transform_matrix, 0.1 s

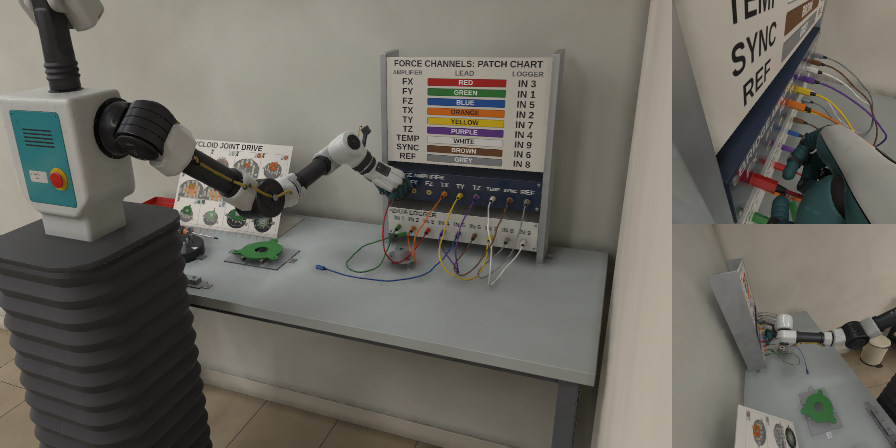R 636 -496 167, 48 0 -88, 1 -100 0, 8, tips 18 30 106, 19 63 108, 6 44 73, -10 41 64, -21 40 56. Base. Camera -926 -1054 736, 84 41 -36, 42 -91 -5
matrix: 0.876 0.006 0.482 0.636 0.005 -1.000 0.003 -0.496 0.482 0.000 -0.876 0.167; gripper: 0.008; thumb: 0.018 0.030 0.106; index: 0.019 0.063 0.108; middle: 0.006 0.044 0.073; ring: -0.010 0.041 0.064; little: -0.021 0.040 0.056
base: 0.000 0.000 0.000

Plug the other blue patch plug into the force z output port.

matrix: 0.875 0.006 0.483 0.637 0.005 -1.000 0.003 -0.496 0.483 0.000 -0.875 0.167; gripper: 0.010; thumb: 0.018 0.029 0.106; index: 0.017 0.065 0.108; middle: 0.006 0.043 0.074; ring: -0.010 0.041 0.065; little: -0.021 0.040 0.058
